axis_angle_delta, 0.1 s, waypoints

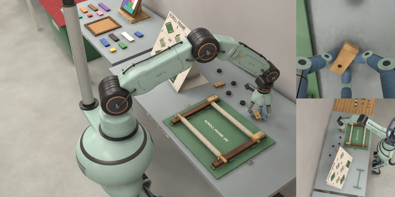R 599 -196 18, 0 -1 -100, 89 -45 0, 30, tips 0 -24 147, 18 12 147, -18 12 146. Base. Camera -274 -829 1047, 33 67 -66, 86 -51 -10

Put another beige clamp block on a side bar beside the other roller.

position: 0.0 0.0 0.0; rotation: 0.66 -0.11 -0.74 0.5; gripper: 0.5; thumb: 0.0 1.2 -0.7; index: -1.0 -0.9 -0.7; middle: 1.0 -0.9 -0.7
base: 0.0 0.0 0.0
